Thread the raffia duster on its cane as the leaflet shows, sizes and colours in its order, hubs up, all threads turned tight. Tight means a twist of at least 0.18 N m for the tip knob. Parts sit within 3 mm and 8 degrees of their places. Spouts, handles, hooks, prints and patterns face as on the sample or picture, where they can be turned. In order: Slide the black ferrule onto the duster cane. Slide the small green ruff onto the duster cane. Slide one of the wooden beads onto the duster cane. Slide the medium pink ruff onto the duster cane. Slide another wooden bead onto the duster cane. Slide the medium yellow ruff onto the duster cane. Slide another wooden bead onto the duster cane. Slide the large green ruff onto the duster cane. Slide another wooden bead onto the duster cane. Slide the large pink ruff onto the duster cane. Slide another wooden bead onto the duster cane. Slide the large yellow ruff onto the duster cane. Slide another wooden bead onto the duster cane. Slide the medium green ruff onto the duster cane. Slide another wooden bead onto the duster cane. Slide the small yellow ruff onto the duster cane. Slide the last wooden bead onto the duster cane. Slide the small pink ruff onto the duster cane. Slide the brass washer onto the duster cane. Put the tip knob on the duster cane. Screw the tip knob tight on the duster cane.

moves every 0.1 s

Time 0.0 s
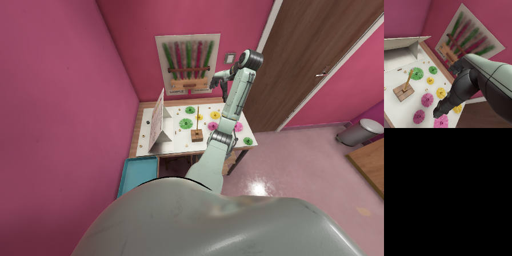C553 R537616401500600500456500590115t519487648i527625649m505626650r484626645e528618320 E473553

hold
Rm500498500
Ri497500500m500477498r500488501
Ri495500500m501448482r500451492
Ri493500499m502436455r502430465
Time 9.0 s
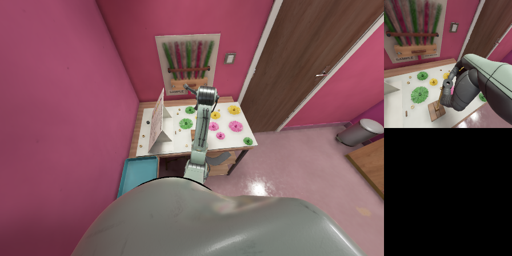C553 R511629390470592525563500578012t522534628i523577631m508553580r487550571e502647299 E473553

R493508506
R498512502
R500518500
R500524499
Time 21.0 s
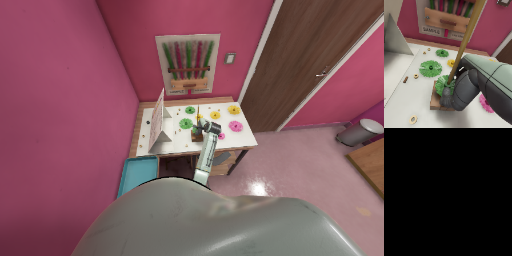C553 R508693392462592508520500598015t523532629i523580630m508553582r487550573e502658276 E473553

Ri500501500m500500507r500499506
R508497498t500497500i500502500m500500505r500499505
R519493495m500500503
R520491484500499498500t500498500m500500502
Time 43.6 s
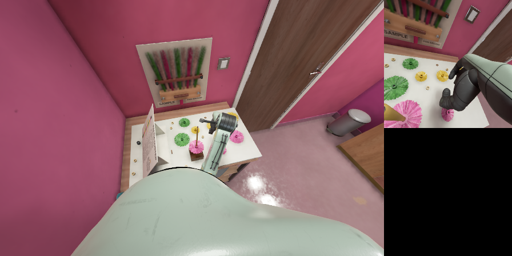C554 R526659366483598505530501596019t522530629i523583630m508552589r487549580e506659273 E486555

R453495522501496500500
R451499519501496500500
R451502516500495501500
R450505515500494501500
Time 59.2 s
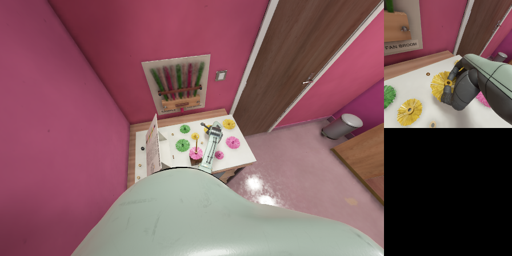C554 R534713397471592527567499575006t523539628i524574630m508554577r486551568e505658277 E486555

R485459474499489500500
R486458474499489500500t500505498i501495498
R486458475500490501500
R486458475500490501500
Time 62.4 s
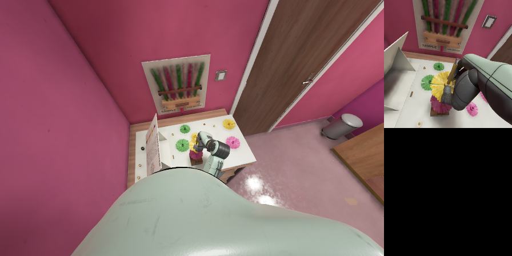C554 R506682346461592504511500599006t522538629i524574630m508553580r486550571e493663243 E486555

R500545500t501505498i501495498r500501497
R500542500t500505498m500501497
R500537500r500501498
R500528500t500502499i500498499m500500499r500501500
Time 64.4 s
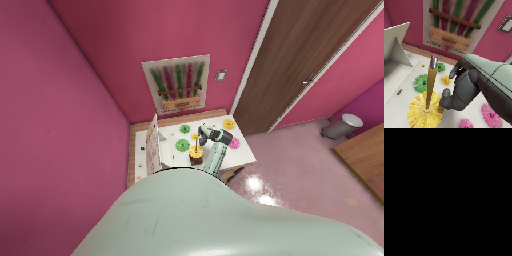C554 R510688363468595496488500599018t522530628i523582630m508553589r486548579e501662260 E486555

R468470528501486495500
R460472517501488495500
R455475507502491496500
R452478497502493497500
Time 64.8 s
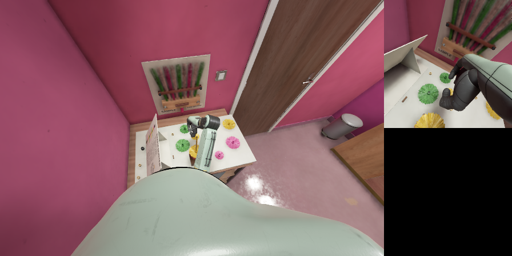C554 R492676370477597493471500596018t522530628i523582630m508553589r486548580e501660272 E486555

R451482489501495497500
R451487483501497498500
R452490480501498499500
R452492479501498498500
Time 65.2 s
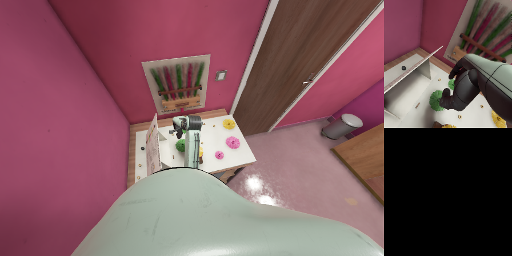C554 R473671364480598493467500594018t522530628i523582630m508553589r486548580e495661268 E486555

R452495479501498498500
R452499479501498498500
R451503479501498498500
R452507479500498498500
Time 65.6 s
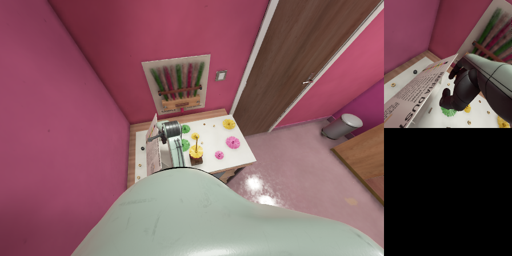C554 R449671354486599494464500593018t522530628i523582630m508553589r486548580e491662262 E486555

R453511479501498498500
R454517480501497498500
R456522481501497498500
R459526482501498498500
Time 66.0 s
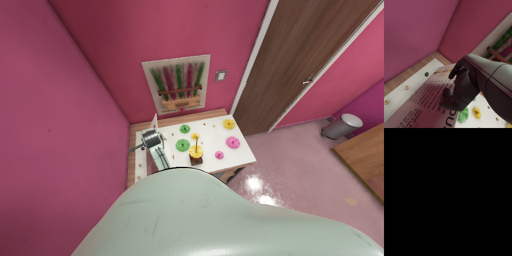C554 R429679345490599495461501592018t522530628i523582630m508553589r486548580e488663257 E486555

R462531482501498498500
R465535483501498498500
R467538485502498499500
R471542487502498499500
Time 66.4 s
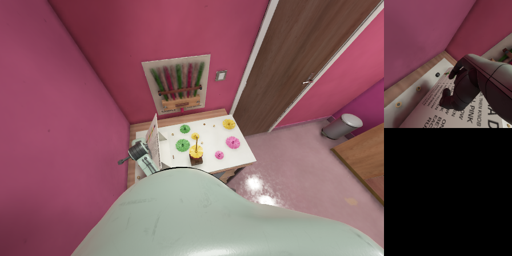C554 R413695338494600497458500591018t522530628i523582630m508553589r486548580e488663253 E486555

R475545488501498498500
R477546489501498498500
R479547490501498499500
R482549491501498499500
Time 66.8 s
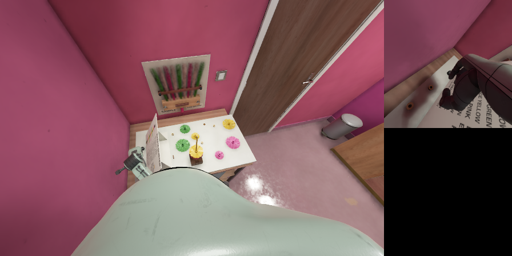C554 R403715333498600498455501589018t522530628i523582630m508553589r486548580e487663252 E486555

R485549493501499499500
R488546497501499499500
R490541500
R494534503
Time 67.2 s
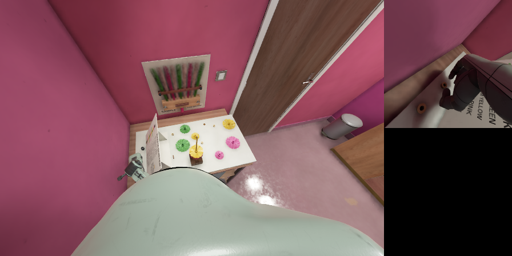C554 R398735332500600499454501589018t522530628i523582630m508553589r486548580e483662254 E486555

R497524504
R500511503
hold
hold
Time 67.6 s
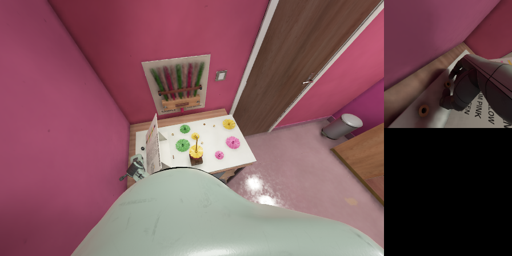C554 R398739333500600499454500589018t522530628i523582630m508553589r486548580e481662256 E486555

hold
R501505505
R501510509501500500500t500501500i500499500
R501511507t500505500i500496500
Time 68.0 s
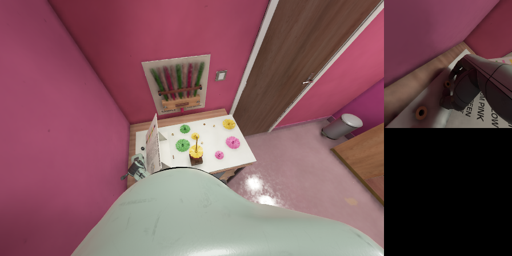C554 R398742335500600500454500589018t522530628i523582630m508553589r486548580e480662257 E486555

R500510503t500508500i501492501
R500506501500500500500t500506500i500497500
Rt500501499m500500499r500500499
Rt501502499i501498499m500500496r500500496
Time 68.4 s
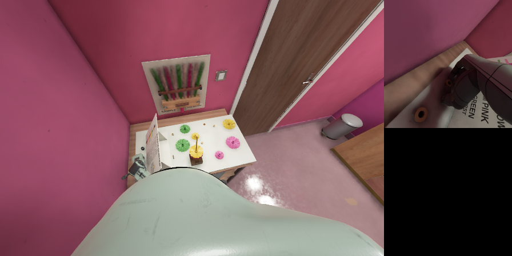C554 R398744336500600500454500589009t522536628i523577630m508553589r486548579e479661258 E486555

Rt501503498i501496498
Rt501504499i501495499m500500496r500500496
Rt500504499i500496499m500500496r500500497
Rm500500496r500500497
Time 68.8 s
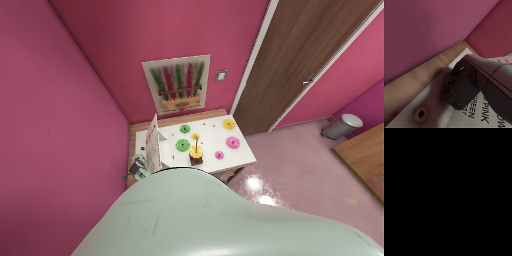C554 R398744336500600500454500589005t523539627i524574629m508553583r486548574e479661258 E486555

R500498500t500504499i500496499m500500496r500501497
R501487500m500500496r500501497
R504474501t500504499i501495499r500501497
R509463502m500500497r500501497
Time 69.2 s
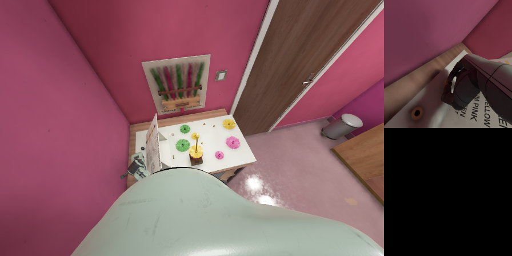C554 R399736336500600500454500589005t523539628i524574630m508553579r486550570e481662256 E486555

R515457503500501500500i501495498m500501497
R521455504
R525455506500502499500t501505498i501495498r500502498
R527455506
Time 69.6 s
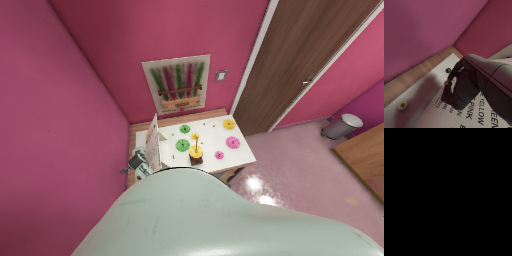C554 R409716338500600501456499590005t523539628i524573630m508554576r486551568e487663252 E486555

R528455507499501499500
R528455507499502500500
R527454507
R528455506500501499500
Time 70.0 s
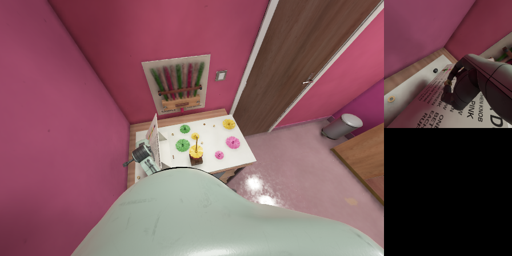C554 R421696340499600500458499591005t523539628i524573630m508554576r486552567e490663250 E486555

R529456506500502499500
R531458506499503499500
R534459506499503499500
R537462505500503499500
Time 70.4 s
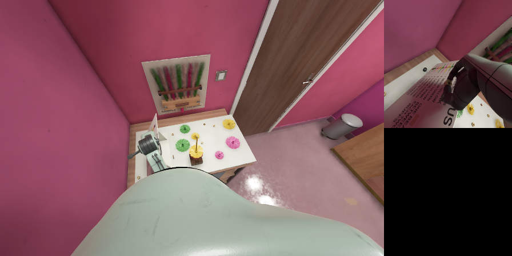C554 R436677342499600500461499592005t523539628i524573630m508554576r486552567e490663252 E486555

R540465505500504499500
R542469504499505499500
R542474504499506499500
R541479504500507499500
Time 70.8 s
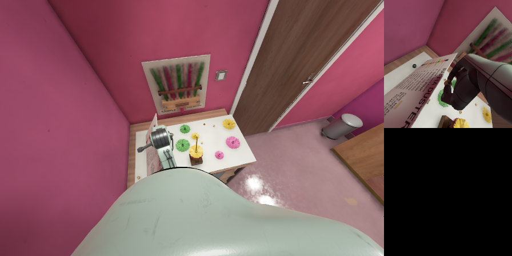C554 R454664344499600500469499595005t523539628i524573630m508554576r486552567e490663254 E486555

R541483503500508499500
R539487502499508499500
R537490502499508499500
R536492503500509499500
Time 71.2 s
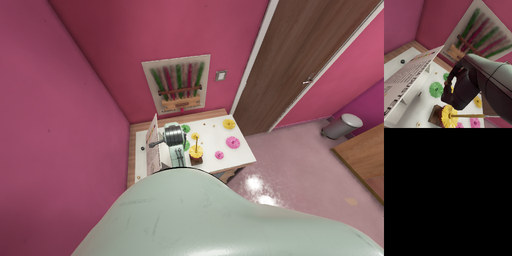C554 R471659344499600500480500598005t523539628i524573630m508554576r486552567e492663256 E486555

R535493503500509499500
R535494503500509499500
R535494502500509499500
R534494502500509499500
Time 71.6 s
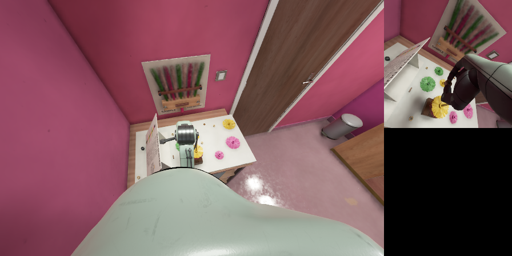C554 R486656345499600500494499600005t523539628i524573630m508554576r486552567e494663257 E486555

R534495502500509499500
R534495502499508499500
R534494502499508499500
R530495502500508500500
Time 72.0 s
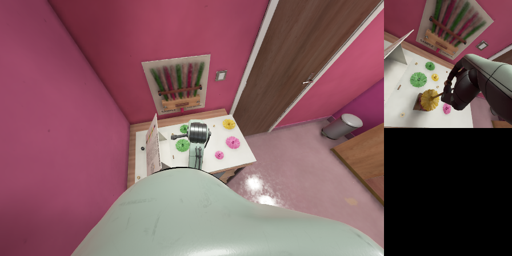C554 R501654345499600500507500600005t523539628i524573630m508554576r486552567e496662260 E486555

R524496501500507500500
R513498500
R504499500
R500500500500500499500
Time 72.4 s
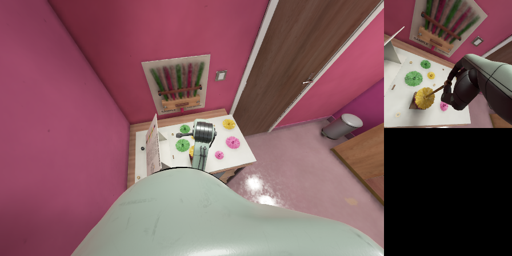C554 R507653346499600500511500599005t523539628i524573630m508554576r486552567e497662262 E486555

hold
R499501500
R500506500
R501512499
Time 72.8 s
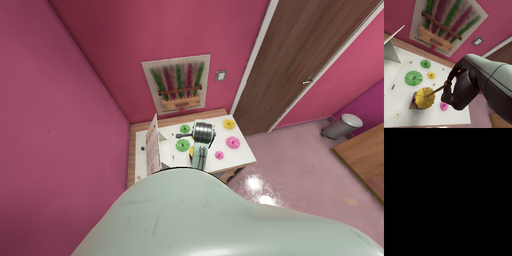C554 R506654346500600500511500599005t523539628i524573630m508554576r486552567e497662261 E486555

R501514499
R500513499501500502500
R500512499501500507500t500504499i501494497
R501512500501500511500
